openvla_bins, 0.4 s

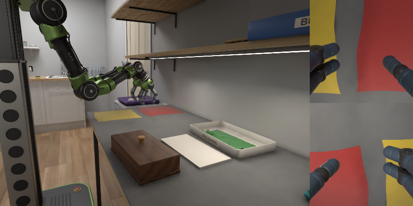R -45 -6 1262, 4 98 21, -92 12 -37, 55, tips 0 -37 146, 12 35 147, -12 35 146. L -111 -39 1418, 4 97 22, 92 -12 37, 54, tips 0 36 146, 12 -35 147, -12 -35 146. Base. Camera 1147, 1 -98 -20

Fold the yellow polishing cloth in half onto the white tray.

128 128 128 128 128 128 111 128 128 128 128 128 128 128 128 128 128 128 128 128 128 128 110 128 128 128 128 128 128 128 128 128 122 161 128
